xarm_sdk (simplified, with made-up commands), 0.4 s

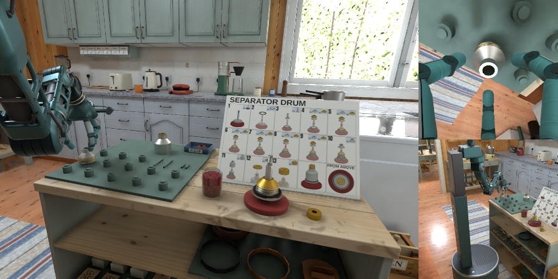R 456 289 82, 0 0 -100, -99 -16 0, 70, tips 0 -43 153, 37 22 152, -37 22 153. Base. Camera -102 -421 340, 89 37 -28, 39 -92 3
arm.set_servo_cartesian([455.6, 288.8, 82.2, 180.0, -0.1, -80.7])
arm.set_gripper_position(401)
arm.move_thumb(0.0, -43.0, 152.6)
arm.move_index(37.4, 21.6, 152.4)
arm.move_middle(-37.4, 21.6, 152.5)
base.move(0.0, 0.0, 0.0)

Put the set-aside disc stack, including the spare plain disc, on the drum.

arm.set_servo_cartesian([455.3, 288.2, 37.5, 180.0, -0.1, -80.7])
arm.set_gripper_position(404)
arm.move_thumb(0.0, -43.2, 152.6)
arm.move_index(37.5, 22.1, 152.4)
arm.move_middle(-37.5, 22.1, 152.6)
